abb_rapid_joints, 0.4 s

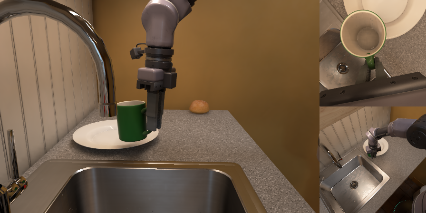R joints -49 61 68 -15 55 15, 431 452 103, 5 5 -100, 32 -95 -3, 14. Torso joints 308. Camera -25 857 306, 71 -66 -25, -68 -73 0
MoveAbsJ [-48.5,60.9,68.3,-14.7,54.7,15.4], vmax, fine, tool0;
g_MoveTo 13.8;
Set_torso [308.3];

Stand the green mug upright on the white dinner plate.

MoveAbsJ [-40.2,68.6,54.0,-17.4,58.1,-0.6], vmax, fine, tool0;
g_MoveTo 0.0;
